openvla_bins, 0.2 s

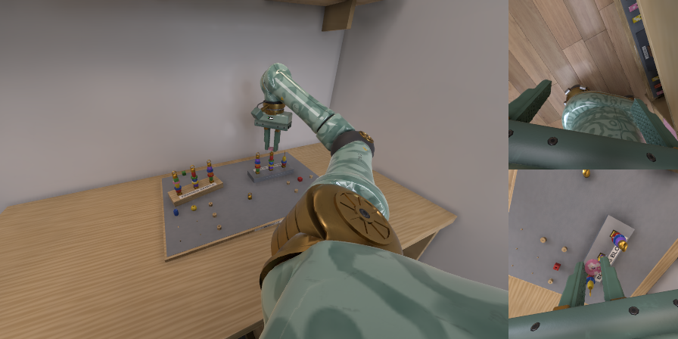R 60 -79 674, -1 85 53, -90 -24 37, 21. L -303 682 241, 0 85 53, 28 -50 82, 110. Base. Head -74 32. Camera 1289, 0 -85 -53

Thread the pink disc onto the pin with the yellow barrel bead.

153 114 151 128 128 128 0 128 128 128 128 128 128 255 128 128 128 128 128
